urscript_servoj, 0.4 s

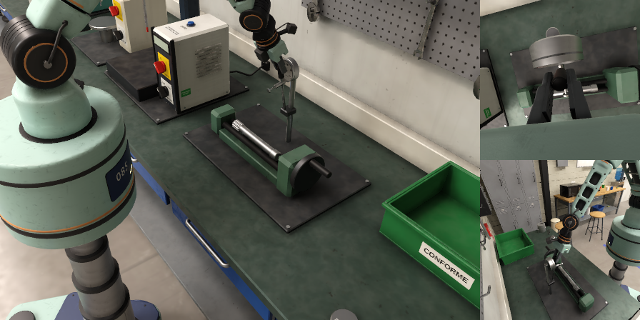R joints -43 42 -4 106 -133 -6 -50, 517 418 278, 33 33 -88, 71 -71 0, 17. Torso joints 409. Camera 576 -790 919, -12 77 -63, 99 15 0
servoj([-0.7485, 0.7329, -0.0706, 1.8466, -2.3296, -0.1132, -0.8661])
rq_move(200)
set_torso([0.409])

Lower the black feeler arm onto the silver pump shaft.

servoj([-0.3332, 0.7657, 0.4097, 2.1072, -2.5010, 0.2823, -0.8919])
rq_move(219)
